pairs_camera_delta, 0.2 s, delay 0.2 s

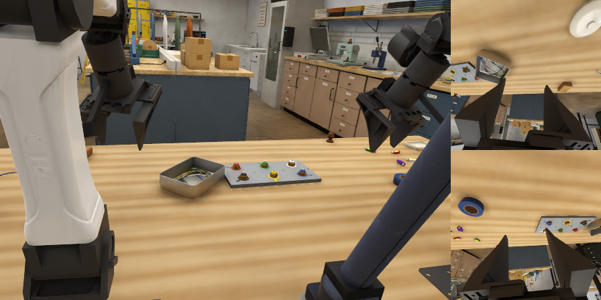R 352 -11 684, -29 67 69, -85 14 -50, 73. L -201 -16 595, 1 67 74, -98 -13 13, 75. Camera 338, 6 -93 -35

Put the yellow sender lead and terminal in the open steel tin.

done
